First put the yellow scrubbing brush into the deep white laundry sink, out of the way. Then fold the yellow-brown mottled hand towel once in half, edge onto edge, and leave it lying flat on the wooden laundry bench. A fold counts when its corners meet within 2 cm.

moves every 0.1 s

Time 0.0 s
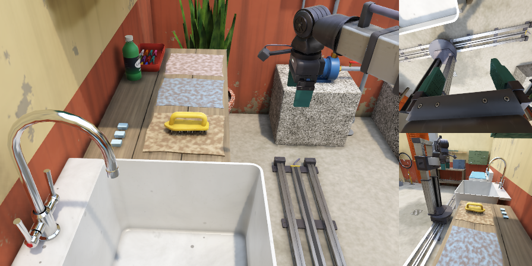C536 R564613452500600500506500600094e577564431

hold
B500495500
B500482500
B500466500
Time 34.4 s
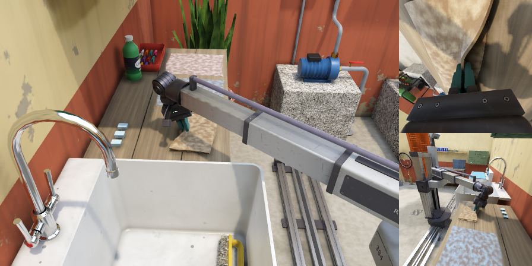C536 R488682509534594498406534506003e489636493

R484504500501500509500
R480505501501500512534
R476505502501500513500
R474505502501500514500
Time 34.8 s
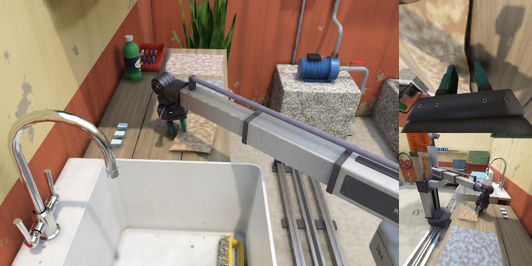C536 R480684509521598499402521506040e488636493

R480504501501500516500
R490503500501500517500
R497501500500500512500
R499500500500500506500
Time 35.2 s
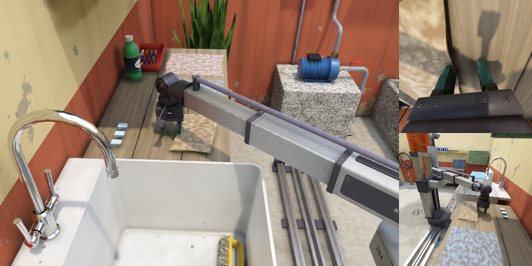C536 R475685510501600500400501506047e492636492

hold
R500500500
hold
R500499500
R500493500e500493500
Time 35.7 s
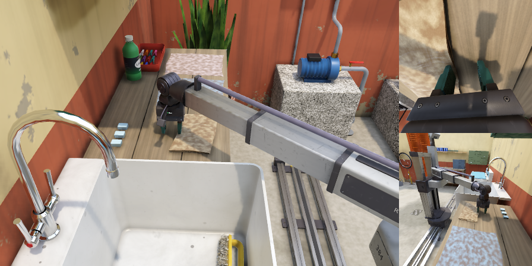C536 R475685510500600500400500506047e493636492

R500485500e500484500
R500476500e500479500
R500470500e500476500
R500468500e500475500
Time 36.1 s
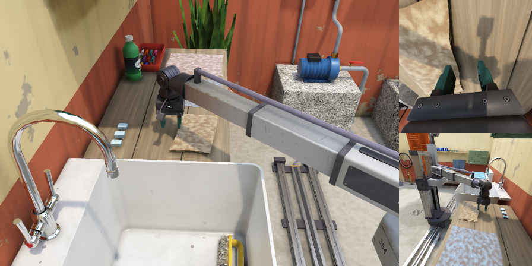C536 R475677510500600500400500506047e493628492

R500469500e500476500
R500469500e500476500
R500469500e500476500
R500470500e500476500
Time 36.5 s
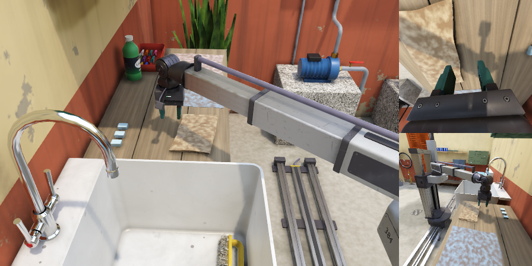C536 R475667510500600500400500506047e493618492

R500474500e500476500
R500481500e500481500
hold
hold
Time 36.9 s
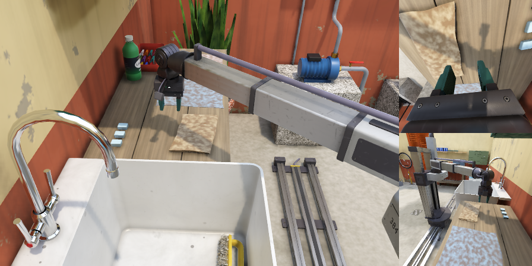C536 R475660510500600500400500506047e493611492

hold
hold
hold
hold
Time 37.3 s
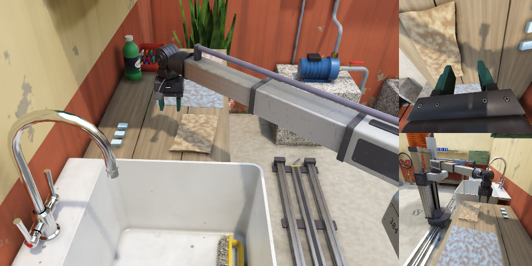C536 R475660510500600500400500506047e493611492

hold
hold
hold
hold
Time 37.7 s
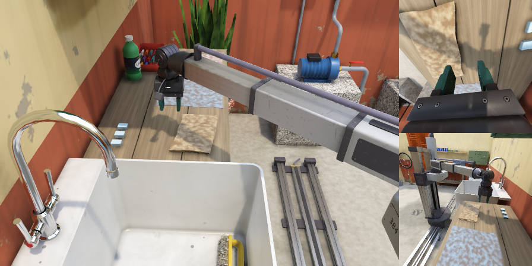C536 R475660510500600500400500506047e493611492

done
